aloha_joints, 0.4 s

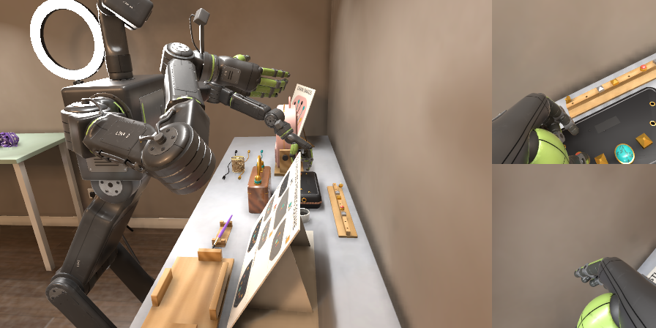R joints 86 38 -51 142 -135 88 -8, 412 -18 509, 45 89 -2, 82 -43 -38, 96, tips 15 -12 123, 21 106 124, 4 106 125, -13 107 122, -28 104 102. L joints 73 73 -93 95 76 -31 34, 516 366 95, 1 -26 -97, -100 -2 -1, 15, tips 15 -26 125, 15 -68 126, 6 -43 74, -10 -40 66, -21 -39 59. Torso joints 457. Base. Camera 476 -870 577, -14 93 -35, 99 13 -5
[1.267, 1.275, -1.632, 1.654, 1.328, -0.536, 0.590, 0.16, 0.015, -0.026, 0.125, 0.015, -0.068, 0.126, 0.006, -0.043, 0.074, -0.010, -0.040, 0.066, -0.021, -0.039, 0.059, 1.495, 0.658, -0.883, 2.479, -2.363, 1.539, -0.142, 1.00, 0.015, -0.012, 0.123, 0.021, 0.106, 0.124, 0.004, 0.106, 0.125, -0.013, 0.107, 0.122, -0.028, 0.104, 0.102, 0.457, 0.000, 0.000, 0.000]

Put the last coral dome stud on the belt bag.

[1.302, 1.069, -1.642, 1.552, 1.280, -0.552, 0.733, 0.17, 0.015, -0.025, 0.125, 0.015, -0.069, 0.125, 0.006, -0.043, 0.074, -0.010, -0.040, 0.066, -0.021, -0.040, 0.060, 1.496, 0.657, -0.882, 2.479, -2.361, 1.540, -0.142, 1.00, 0.015, -0.012, 0.123, 0.021, 0.106, 0.124, 0.004, 0.106, 0.125, -0.013, 0.107, 0.122, -0.028, 0.104, 0.102, 0.457, 0.000, 0.000, 0.000]
